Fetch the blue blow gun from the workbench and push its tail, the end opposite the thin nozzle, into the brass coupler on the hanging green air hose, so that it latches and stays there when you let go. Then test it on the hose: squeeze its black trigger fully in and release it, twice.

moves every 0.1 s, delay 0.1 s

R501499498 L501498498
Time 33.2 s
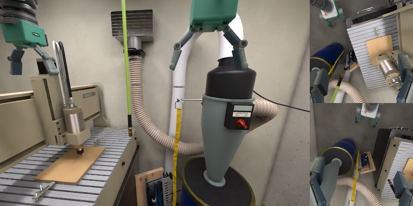C513 R524493314500600500401500514116e572464248 L405495339500600500401500514116e447466268

B495501503
B483504511
B467507522
B454509530
B446510535
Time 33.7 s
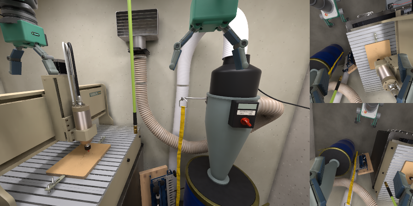C514 R523494314499600499401500514116e571463247 L405495339499600499401500514116e446466269

B444511536
B449510533
B460508527
B476504517
B491503509
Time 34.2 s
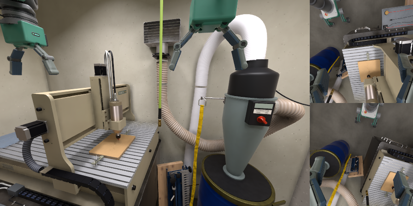C513 R523493314501600500401501514116e574464250 L405495339501600501401501514116e449466271

B497509512
B496522524
B491535539
B487547552
B483557562
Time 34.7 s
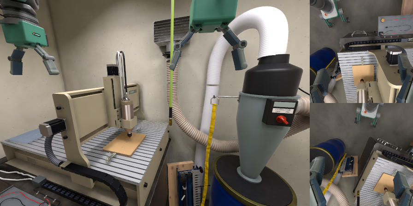C513 R522493314498600500401498514116e564464249 L404494339498600500401498514116e440466269

B480563569
B478565573
B478562574
R509497495 B479559572
B482553565
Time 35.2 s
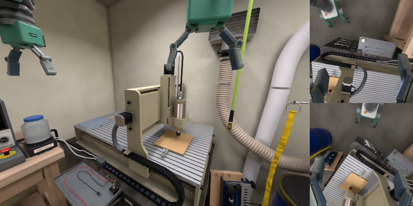C514 R522493314501600499401501514116e576464246 L404496339501600500401501514116e452466269

B484547556
B487538545
B491527532
B496515517
B501508509
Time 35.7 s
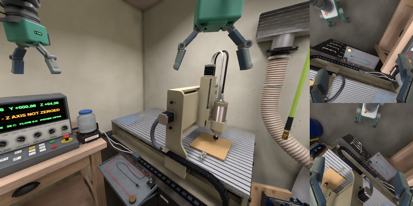C513 R526493314501600500401501514116e578463247 L408496339501600500401501514116e453466268

B507510511
B513519522
B519530533
B524540544
B528549553
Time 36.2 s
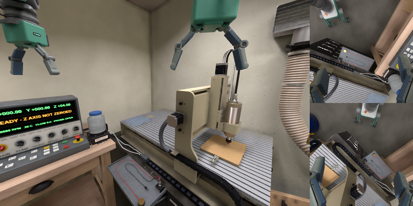C513 R524493314498600500401498514116e569464247 L405494339499600500401498514116e445466269

B531555561
B534558566
B535559569
B535558569
B534557567
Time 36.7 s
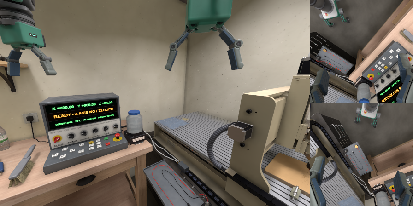C514 R522493314500600500401501514116e571464248 L404496339501600500401501514116e446466268

B532554564
B529550559
B526544552
B522536542
B517527531
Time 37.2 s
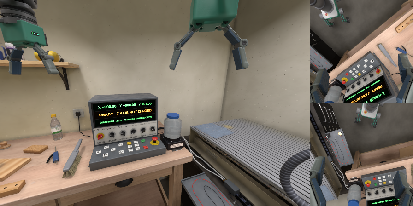C514 R524493314501600500401501514116e574463247 L406496339501600500401501514116e449466267

B510517519
B505507509
B507502508
B516504515
B527509527
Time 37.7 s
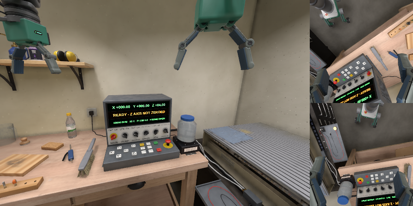C513 R526493313500600500401500514116e576463246 L408495338500600501401500514116e451466268

B538515538
B547519548
B555523555
B560524561
B564525565
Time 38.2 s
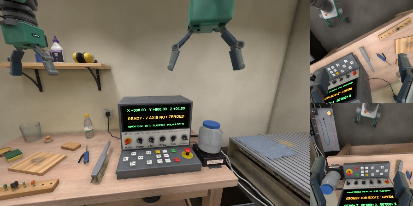C513 R522493315500600500401500514116e569464249 L404495339500600500401500514116e444466269

B565525567
B565524567
B562523565
B558522560
B552520554
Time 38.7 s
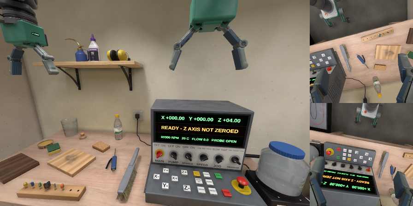C514 R524493314500600500401500514116e571464247 L405495339500600500401500514116e446466268

B545517546
B535513536
B525509525
B514505514
hold
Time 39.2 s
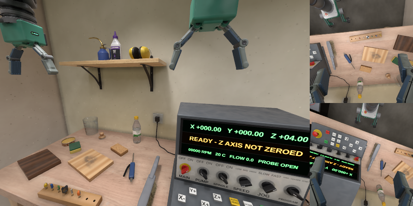C514 R524493314501600499401501514116e573463245 L405496338501600500401501514116e449466266

hold
hold
hold
hold
hold
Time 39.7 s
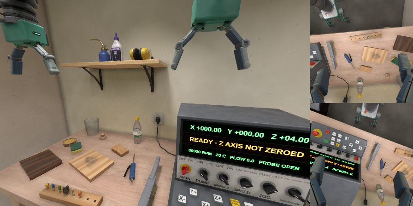C513 R524493314500600500401500514116e572464248 L406495339500600500401500514116e447466269

hold
hold
hold
hold
L507506502500500500493
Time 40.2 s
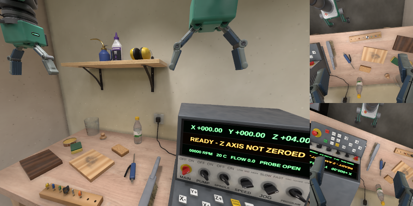C513 R523493314500600500401500514116e572464248 L405495339500600500401500514116e447466269

L513516505500500500482
L520527509500499500500
L525534512500498500470
L528540514500497500500
L529542515500496500469e510505504
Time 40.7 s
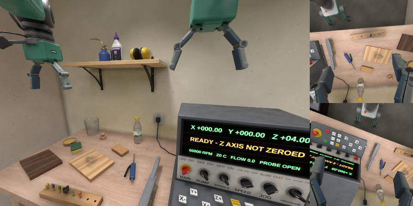C513 R524493314500600500401500514116e572464248 L413508344500600500401500513092e453468270

L529543516500495501500e499500501
L528543515501495500487e492498502
L528543515501496500500e490500506
L529542515501496500488e490502510
L529543516500496500500e492505515
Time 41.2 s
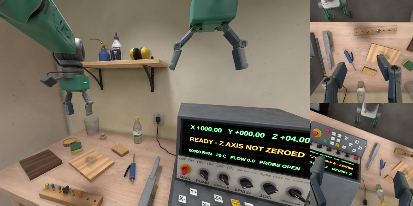C513 R523493314500600500401500514116e571464248 L429533354500600500400500504049e452469272

L529543515500495500494e496508519
L529543515500495500500e496510522
L529543516501496500500e496512523
L529543516501496500500e498516525
L528544515501495500500e500519526
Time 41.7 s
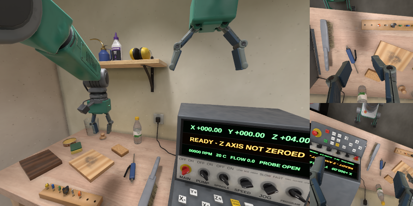C513 R523493314500600500401500514116e571464248 L442555362499600499400499497042e451473279

L527545514501495500500e502521527
L526546514501496499500e507525528
L524546513501497499500e506527528
L523547512500497500500e504529528
L522547511
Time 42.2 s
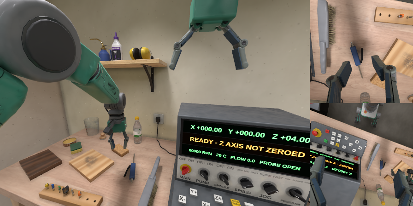C513 R523493314500600500401500514116e571464248 L455579370500600500401500489042e452484292

L521548511501499500500
L519547510
L517544508
L513536505
L509525503
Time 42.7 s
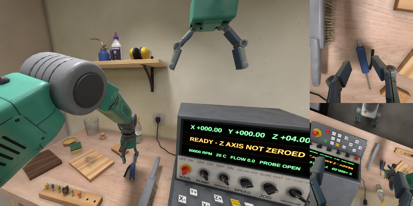C513 R523493314500600500401500514116e571464247 L465603375499600500401499488042e457500304

L504511502
L501503499
hold
hold
L500498499
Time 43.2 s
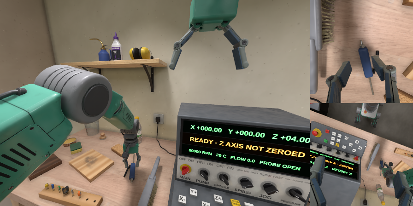C513 R523493314500600500401500514116e571463247 L467608376500600500401500488042e458505306

hold
L500497499
L499497498
L499497498
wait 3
L499507499
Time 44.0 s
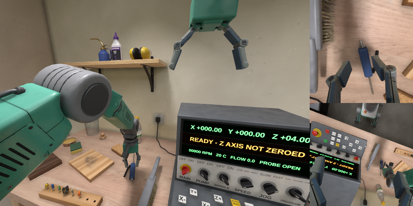C513 R523493314500600500401500514116e571464247 L466608376500600500401500488042e458504306

L497517499
L497530499
L497536500500499499500
L499535499
L499528498
